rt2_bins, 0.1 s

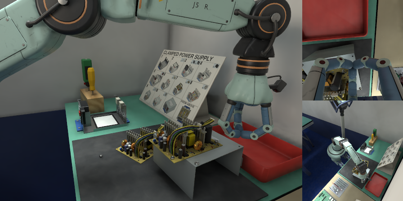R 602 -236 110, 0 0 -100, -57 -82 0, 2, tips 0 -8 131, 8 4 131, -8 4 132. Base. Camera 247 -522 330, 39 87 -31, 91 -41 1

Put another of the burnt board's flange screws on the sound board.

0 128 128 128 128 128 128 255 128 128 128 128 128 128 128 128 128 128 128 128
